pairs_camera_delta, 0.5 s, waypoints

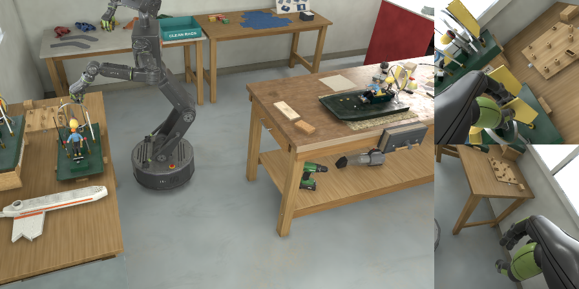R -783 -852 2563, -1 79 62, -48 54 -69, 24, tips 15 28 124, 24 66 125, 6 66 125, -10 40 66, -22 39 60. L -753 -242 1907, -5 76 65, 97 -13 23, 0, tips 14 -40 125, 24 -55 125, 7 -54 126, -10 -43 56, -22 -42 51. Base. Camera 1231, 1 -78 -62

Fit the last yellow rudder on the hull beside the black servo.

R: position x=+0 y=+0 z=+0 rotation rx=+0.0 ry=+0.0 rz=-0.1 grip=+1 thumb thumb_x=+0 thumb_y=+0 thumb_z=+0 ring ring_x=+0 ring_y=+0 ring_z=+0 little little_x=+0 little_y=+0 little_z=+0 | L: position x=+0 y=-1 z=+1 rotation rx=+0.0 ry=-0.4 rz=-0.3 grip=+10 thumb thumb_x=+0 thumb_y=+6 thumb_z=+0 index index_x=+0 index_y=-6 index_z=+0 middle middle_x=+0 middle_y=-6 middle_z=+1 ring ring_x=+0 ring_y=+0 ring_z=+0 little little_x=+1 little_y=+1 little_z=+1 | base forward=+0 left=+0 turn_left=+0.0
